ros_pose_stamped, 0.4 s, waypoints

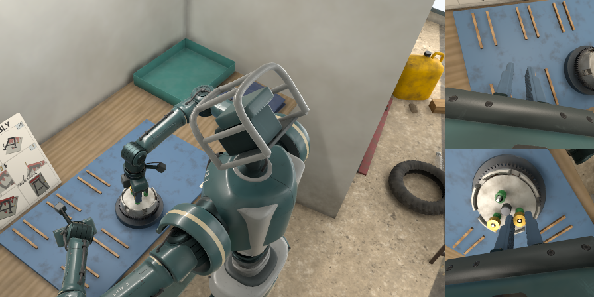R 409 27 966, 0 -1 -100, -87 49 0, 19. L 457 263 998, 59 -30 -75, -44 -90 1, 21. Base. Camera -285 737 2233, 34 -61 -72, -82 -56 9
right_pose: {position: {x: 0.4086, y: 0.0269, z: 0.9662}, orientation: {x: 0.504, y: -0.864, z: 0.004, w: 0.003}}
right_gripper: {position: 0.0187}
left_pose: {position: {x: 0.4572, y: 0.2634, z: 0.9976}, orientation: {x: 0.912, y: -0.211, z: 0.341, w: 0.083}}
left_gripper: {position: 0.0206}
base: {forward: 0.0000, left: 0.0000, turn_left: 0.000}

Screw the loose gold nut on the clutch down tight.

right_pose: {position: {x: 0.4076, y: 0.0269, z: 0.9662}, orientation: {x: 0.068, y: -0.998, z: 0.005, w: -0.002}}
right_gripper: {position: 0.0096}
left_pose: {position: {x: 0.4570, y: 0.2633, z: 0.9973}, orientation: {x: 0.911, y: -0.213, z: 0.342, w: 0.085}}
base: {forward: -0.0004, left: -0.0001, turn_left: 0.000}
